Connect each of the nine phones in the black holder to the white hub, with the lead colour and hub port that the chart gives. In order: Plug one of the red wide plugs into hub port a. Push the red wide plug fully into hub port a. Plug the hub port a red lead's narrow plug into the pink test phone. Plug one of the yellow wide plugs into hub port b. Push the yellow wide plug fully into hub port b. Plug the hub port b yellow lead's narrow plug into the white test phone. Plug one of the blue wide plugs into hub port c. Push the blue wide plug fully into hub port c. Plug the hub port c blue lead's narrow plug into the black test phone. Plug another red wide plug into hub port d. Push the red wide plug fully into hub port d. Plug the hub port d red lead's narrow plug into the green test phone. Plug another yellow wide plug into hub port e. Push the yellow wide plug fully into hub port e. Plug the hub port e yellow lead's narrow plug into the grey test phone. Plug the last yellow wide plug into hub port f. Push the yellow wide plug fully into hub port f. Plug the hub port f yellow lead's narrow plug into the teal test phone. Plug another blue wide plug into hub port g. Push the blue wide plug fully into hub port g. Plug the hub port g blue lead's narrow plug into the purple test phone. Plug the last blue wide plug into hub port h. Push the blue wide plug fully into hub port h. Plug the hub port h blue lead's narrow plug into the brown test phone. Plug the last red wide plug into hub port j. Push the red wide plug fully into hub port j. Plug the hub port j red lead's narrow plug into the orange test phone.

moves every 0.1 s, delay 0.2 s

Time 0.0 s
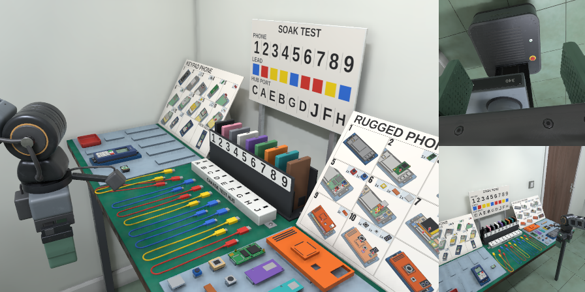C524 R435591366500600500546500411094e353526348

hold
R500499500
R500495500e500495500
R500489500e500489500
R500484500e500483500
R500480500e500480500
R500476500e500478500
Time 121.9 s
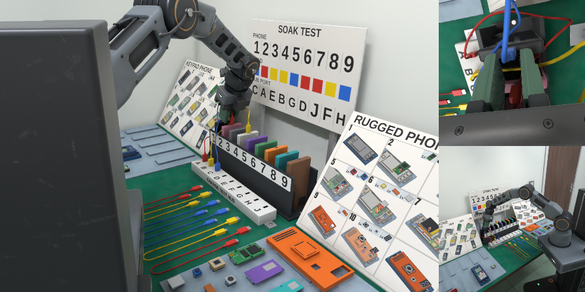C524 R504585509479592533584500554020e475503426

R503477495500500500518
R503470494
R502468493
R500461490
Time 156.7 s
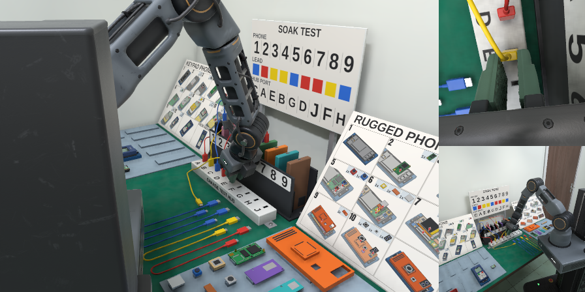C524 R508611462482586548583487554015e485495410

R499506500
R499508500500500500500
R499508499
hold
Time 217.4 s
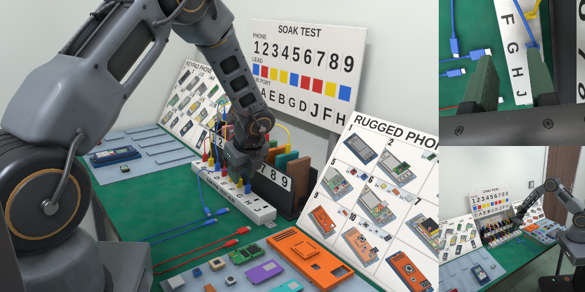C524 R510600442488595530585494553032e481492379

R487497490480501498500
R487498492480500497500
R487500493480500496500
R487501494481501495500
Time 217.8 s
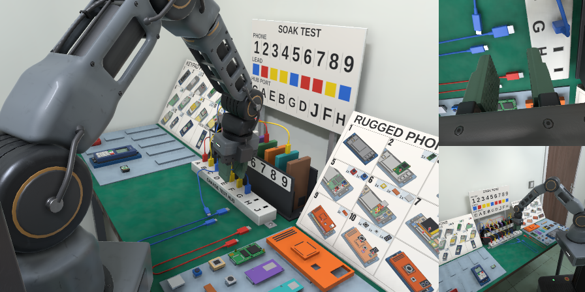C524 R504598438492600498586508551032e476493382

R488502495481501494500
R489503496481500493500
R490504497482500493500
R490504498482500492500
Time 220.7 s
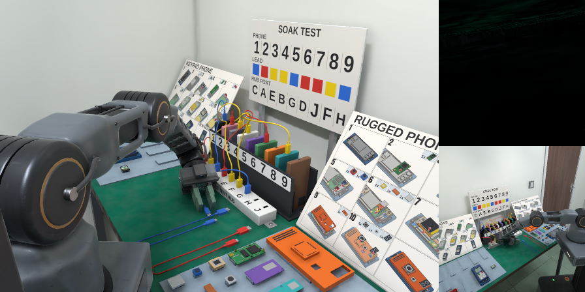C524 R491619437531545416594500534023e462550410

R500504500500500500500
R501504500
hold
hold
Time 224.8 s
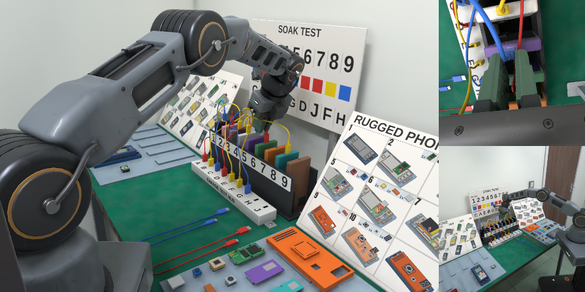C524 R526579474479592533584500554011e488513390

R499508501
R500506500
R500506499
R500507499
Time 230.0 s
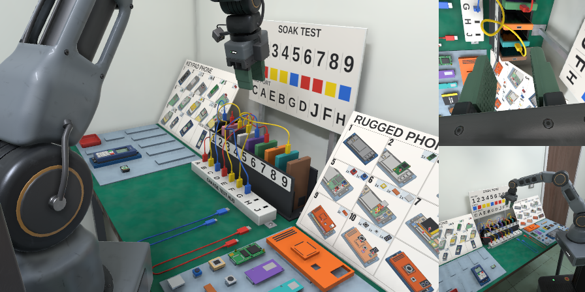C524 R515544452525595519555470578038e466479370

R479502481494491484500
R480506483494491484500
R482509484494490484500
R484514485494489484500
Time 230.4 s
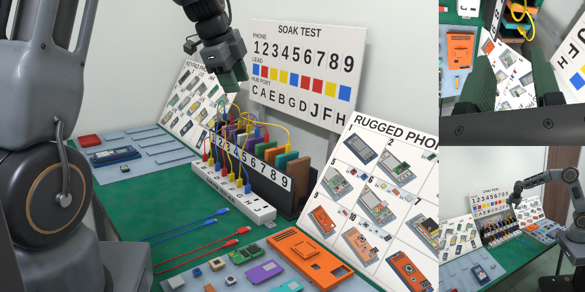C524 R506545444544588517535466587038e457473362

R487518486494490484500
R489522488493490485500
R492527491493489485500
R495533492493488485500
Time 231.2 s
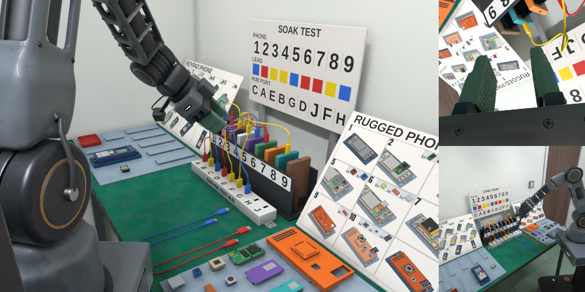C524 R500568436571567522494475597038e453475366

R504547499494486487500
R504545500495486487500
R504544501495485488500
R504541502496484488500
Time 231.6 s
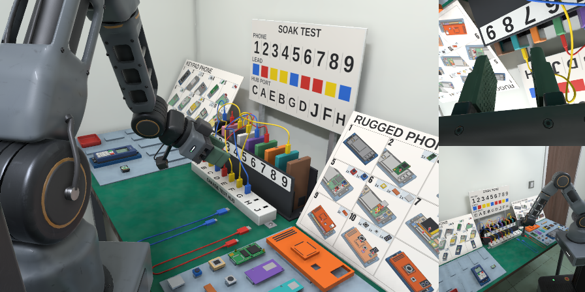C524 R502588436577555532470487595038e456485382

R504537502496485488500
R502528502497487491500
R501518502498490494500
R501509501500495496500
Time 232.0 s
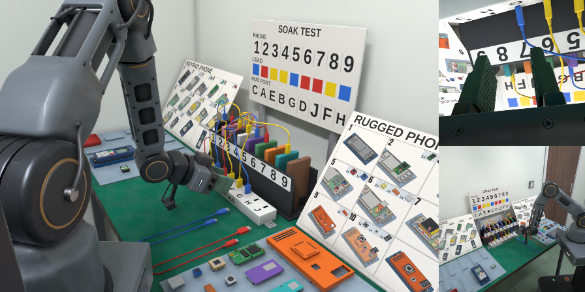C524 R503603437577545546450498586038e460498394

hold
R500500501500500500500
hold
hold
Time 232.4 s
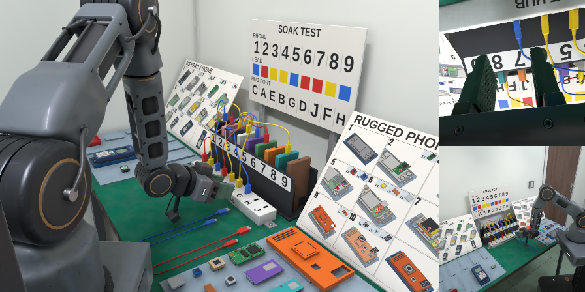C524 R503605437576542549446500584038e461501396

R496520499498499503488
R492537498496499506500
R493537498496499506500
R497523499
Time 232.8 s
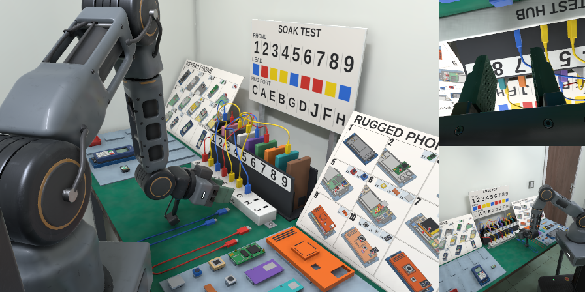C524 R501615437573548548445500584034e462506399

R500513499
R500507500
R500504500
hold
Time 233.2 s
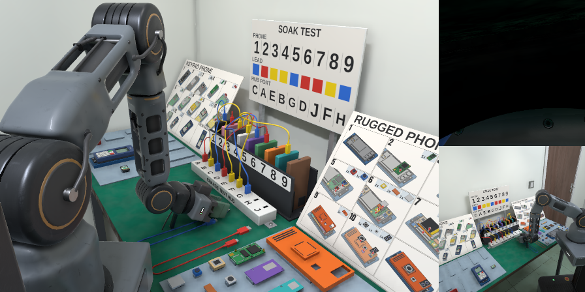C524 R501620436573549548445500583026e462511402

R500503500499500501474
hold
hold
hold
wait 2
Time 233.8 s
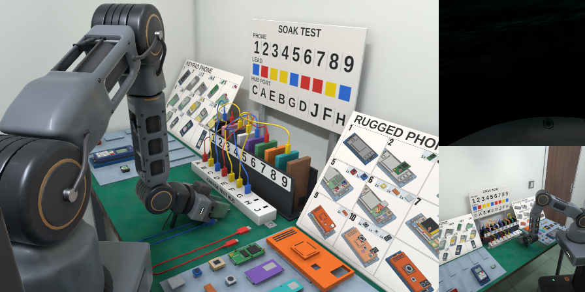C524 R501620436573549548445500584026e462511402

hold
hold
hold
hold
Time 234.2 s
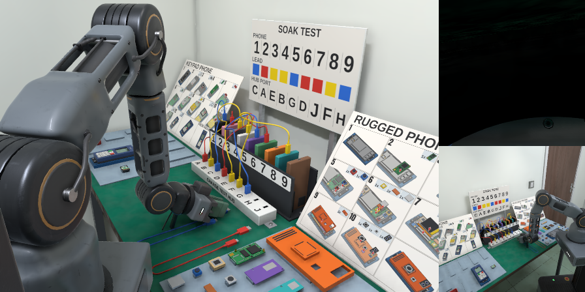C524 R501620436573549548445500584015e462511402

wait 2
R500486501499505507500
R500470501498511512500
R501462501499514514500
R502466500499515514500
R504471501500515514500
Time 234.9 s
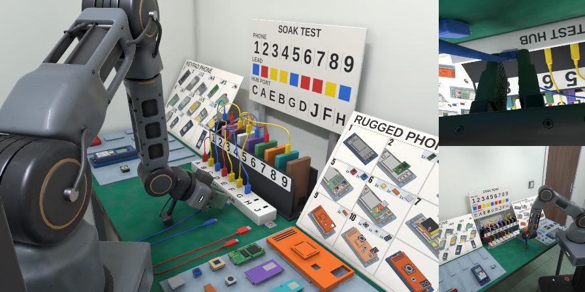C524 R501610437571560538456495590015e460499395

R504474501501515514500
R504478501502514514500
R505482501502514513500
R507486500503515513500
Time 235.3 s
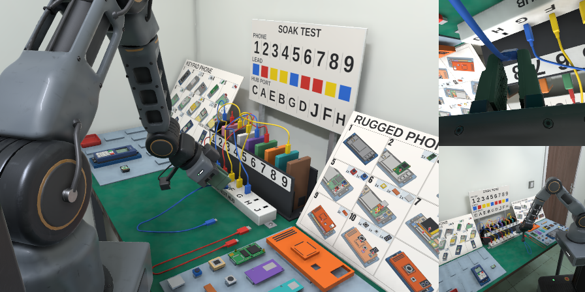C524 R503598437563575523481487597015e460488385

R508490500504515513500
R508493500504514513500
R508495500505513514500
R509497499506513514500
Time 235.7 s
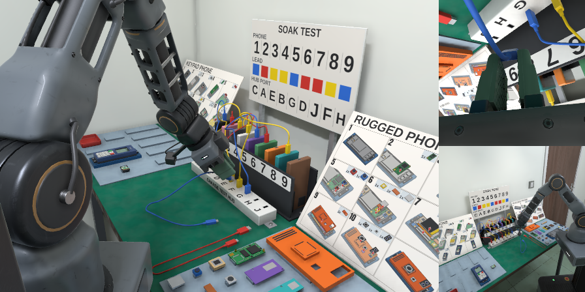C524 R505594437553583515502481598015e462485381

R509499499507513513500
R509501500507513513500
R509502500507513514500
R510504499507512514500
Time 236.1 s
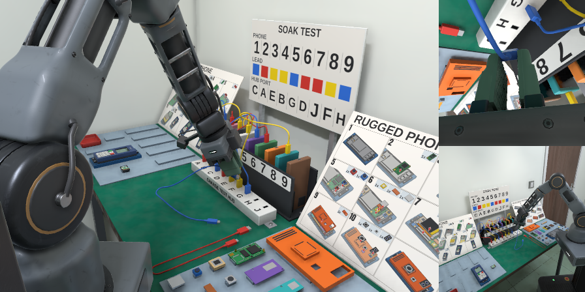C524 R510594437537592515527474593015e467485378

R510505499508512514500
R509506499508511514500
R509506500509511514500
R509508500509511515500
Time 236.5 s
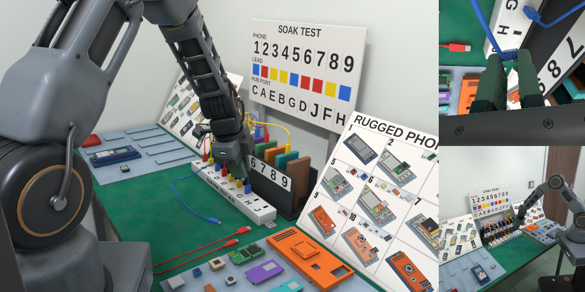C524 R514596437520596520547472584015e473486377

R509509500509510515500
R509509500509510515500
R508509500509510515500
R508510500509510515500
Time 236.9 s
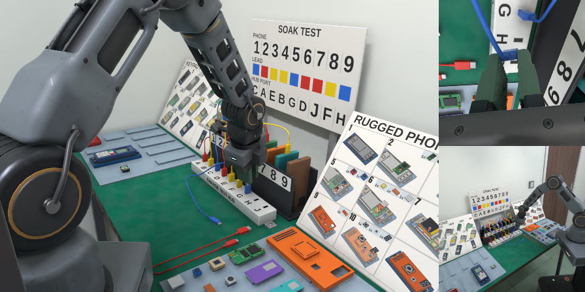C524 R517600437503595530565475571015e480489376

R508511500509509515500
R509511501509509515500
R508511501509509515500
R507512501507507511500
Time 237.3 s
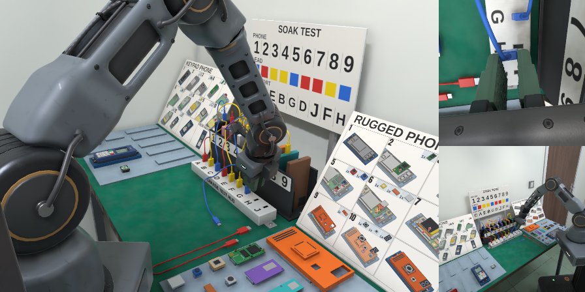C524 R521604437488590542579483559015e488495376

R506512502504504506500
R504508502502501503500
hold
R500500499500500500500
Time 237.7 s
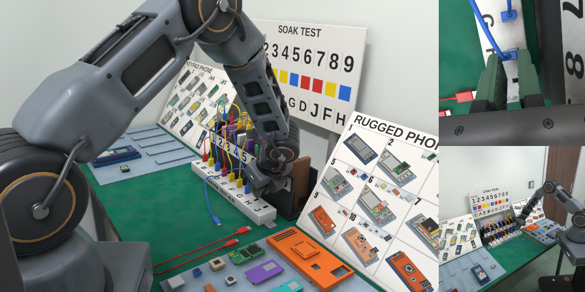C524 R523608438482586548583487554015e493500377

hold
R500501500
R501504500
R501507500
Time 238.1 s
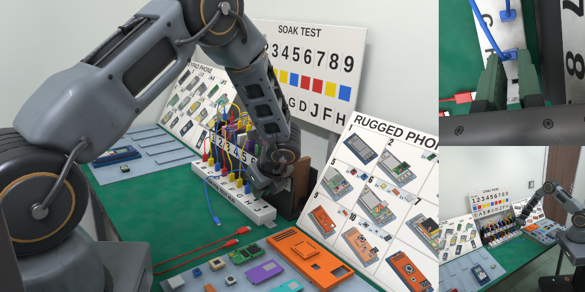C524 R523608438482586548583487554015e493500377

R501507500
R500505500
R499504500
R498504500
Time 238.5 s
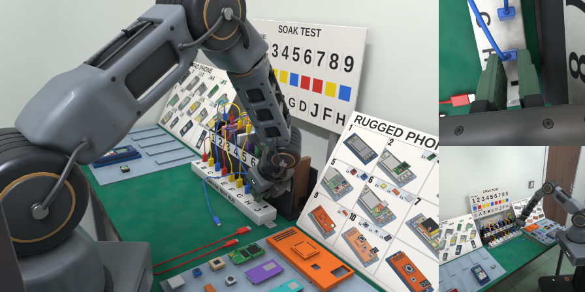C524 R523611438482586548583487554015e494502377

R499504500
R500506500
R499507500
R499508499
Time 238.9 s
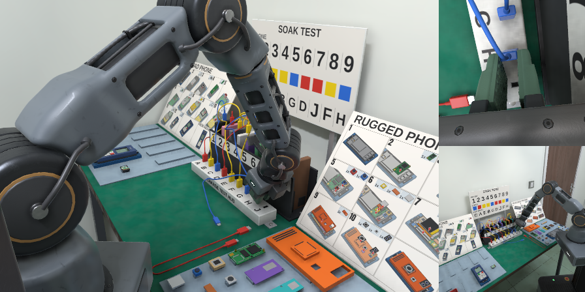C524 R523612438482586549583487554015e494503378

hold
hold
R499504500
R499502500498500500510
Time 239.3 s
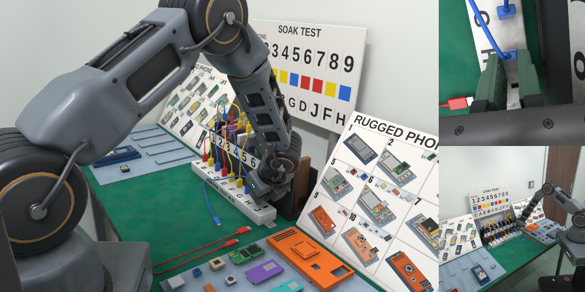C524 R523612438482585549583486554015e495503378

R499502500498500500508
hold
hold
R499500500
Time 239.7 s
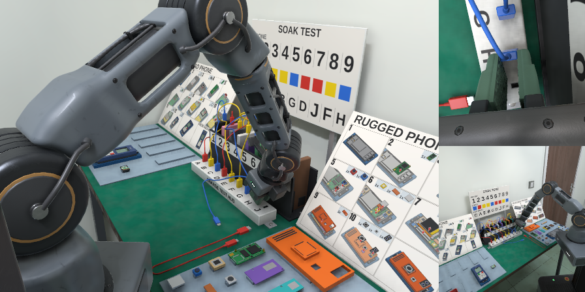C524 R523613438482586548583487554023e494503378

hold
R499498501501500499500
R496490506503500496500
R493482512504500493500
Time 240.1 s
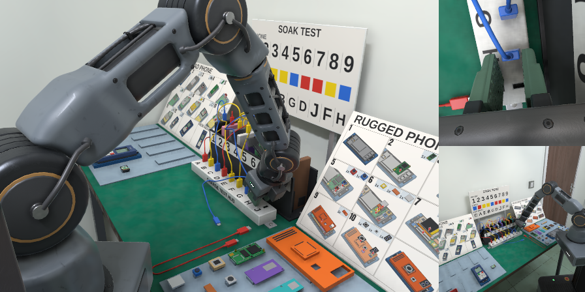C524 R523612438483586549583486554023e494503378

R492481513
R494486511501500498486
hold
R499499502
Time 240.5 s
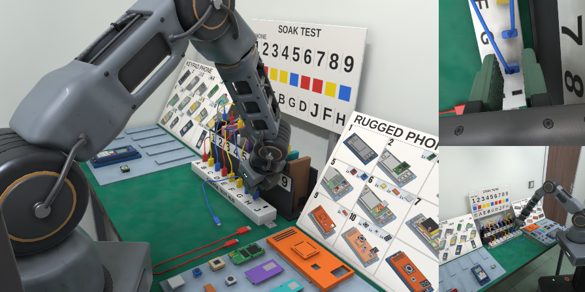C524 R520606442488585551582479553023e489498378

R501502500
R503503501
R503505501
R502506501
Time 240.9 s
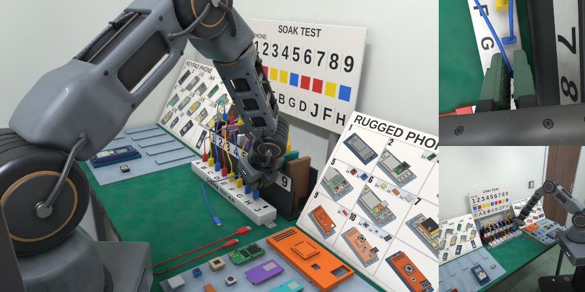C524 R520606443488585551582479553008e489498378

R501508501
R501510501
R500512501
R500512502
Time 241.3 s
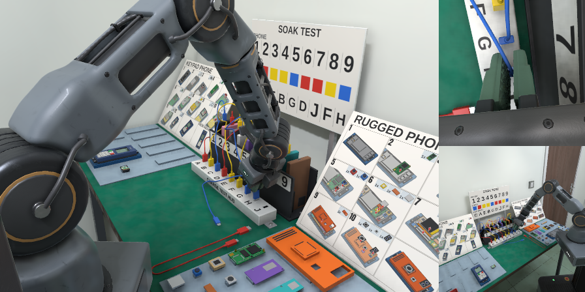C524 R521607443488585552582479553008e490499379

hold
R499510502
hold
hold
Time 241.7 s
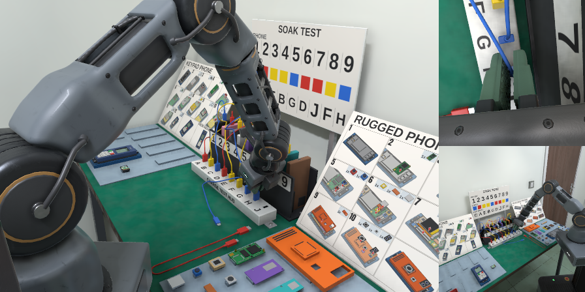C524 R521608443488585552582479553008e490500379

R499503502500500500520
R498497500
R498490495
R499485489499500500524
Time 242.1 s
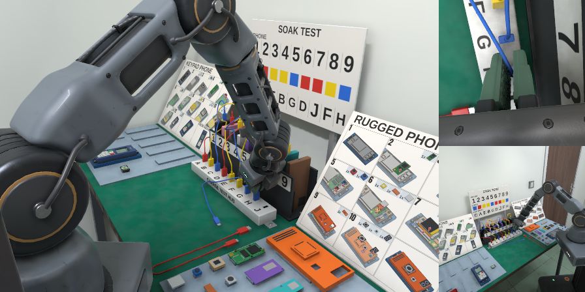C524 R521608443488585551582479553008e490499378

R497485486492502499500
R492489486485503498500
R489491488482503497500
R489492488481503498500
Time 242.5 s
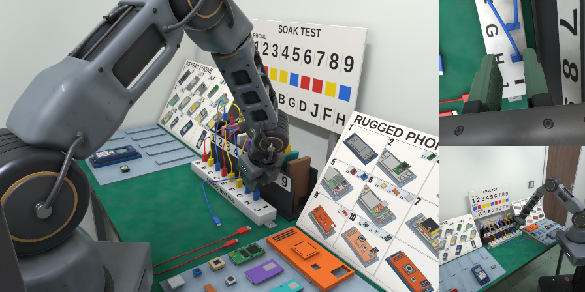C524 R519602438490590543583484553032e486493376

R489493488480503497500
R489494489480503496500
R489496490480502496500
R489497491481502496500
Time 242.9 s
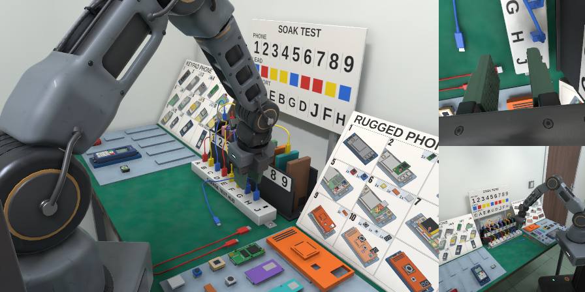C524 R514599433496598517585494553032e480490377

R489498492481502495500
R488499492481502495500
R488500493481502495500
R489501493481502494500
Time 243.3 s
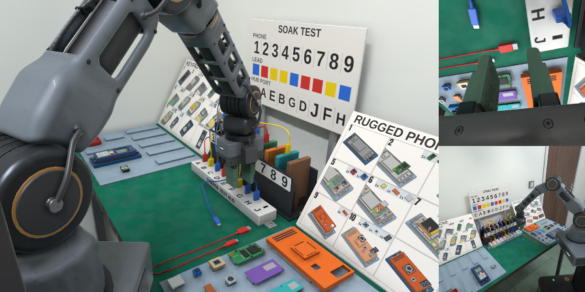C524 R510598429503599490586502551032e476491381

R489502494481502493500
R489504495482502493500
R490505496482502493500
R490506497482502492500
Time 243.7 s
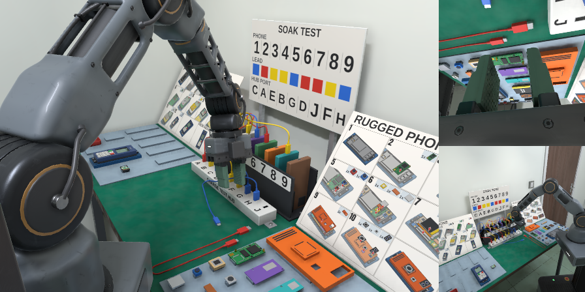C524 R505599426512592463588507547032e472496388

R491507498483502491500
R491509498483502491500
R492510498483502491500
R493511499484503490500
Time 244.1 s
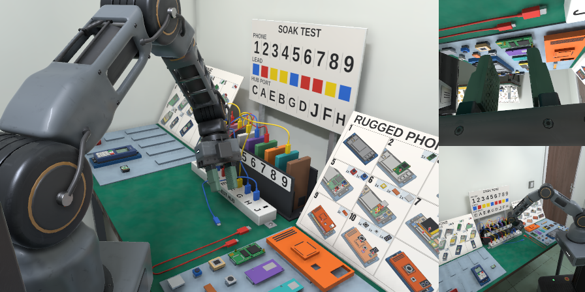C524 R501602425523576439591506542032e469505396

R494511500484503490500
R495512500484503490500
R497511501487503492500
R499508501491502494500
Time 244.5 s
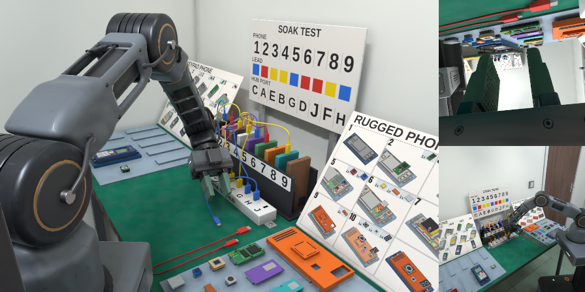C524 R499606425529558424593502537032e467519404

R500504500495501497500
hold
hold
R498516502500499500491
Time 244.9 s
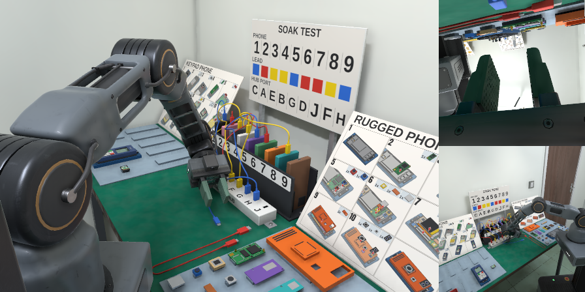C524 R498608425531550419594500535032e467526406

R497531504
R497531503500499500500
R499520501
R500511500
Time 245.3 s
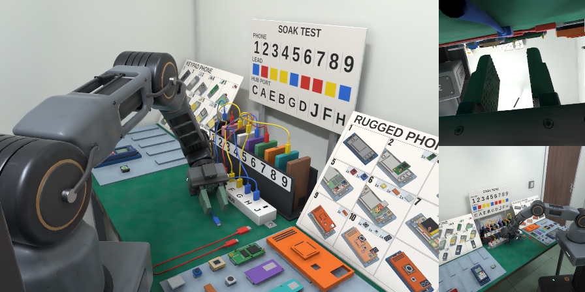C524 R497617426531549419593500536032e466534408

R500506501
R500504501
R500504501501500500477
hold
